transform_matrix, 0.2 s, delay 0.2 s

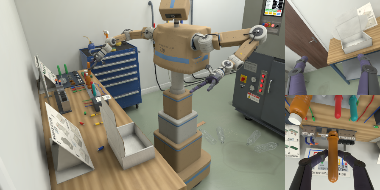R 504 -565 246, 79 -13 -60, 13 99 -4, 17, tips 0 -16 146, 0 18 146. L 311 475 323, 96 -1 -29, -14 -89 -43, 126, tips 0 75 146, 0 -74 147. Base. Camera 1186 1164 865, -52 -73 -45, -79 61 -7
right matrix: -0.598 0.130 0.791 0.504 0.048 0.991 -0.127 -0.565 -0.800 -0.038 -0.599 0.246; gripper: 0.017; thumb: 0.000 -0.016 0.146; index: 0.000 0.018 0.146
left matrix: 0.256 -0.138 0.957 0.311 -0.454 -0.891 -0.007 0.475 0.853 -0.433 -0.291 0.323; gripper: 0.126; thumb: 0.000 0.075 0.146; index: 0.000 -0.074 0.147
base: 0.000 0.000 0.000

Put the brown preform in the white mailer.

right matrix: -0.598 0.131 0.791 0.504 0.048 0.991 -0.128 -0.565 -0.800 -0.039 -0.599 0.246; gripper: 0.002; thumb: 0.000 -0.012 0.145; index: 0.000 0.013 0.144
left matrix: 0.256 -0.138 0.957 0.312 -0.454 -0.891 -0.007 0.476 0.854 -0.432 -0.291 0.323
base: 0.032 0.007 0.176
